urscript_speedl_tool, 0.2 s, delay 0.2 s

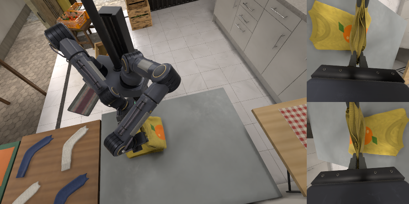R -182 719 346, 43 90 -9, -88 40 -25, 6. L -144 718 212, 31 90 31, 88 -39 26, 8. Base. Camera 911, -12 85 52, 99 14 0

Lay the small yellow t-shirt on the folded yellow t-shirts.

speedl(in_tool([-0.005, 0.048, 0.008, 0.24, 0.05, 0.07]), a=5) # right
rq_move(245) # right
speedl(in_tool([0.003, -0.054, 0.007, -0.26, -0.03, -0.03]), a=5) # left
rq_move(243) # left
set_base([0.000, 0.000, 0.00])
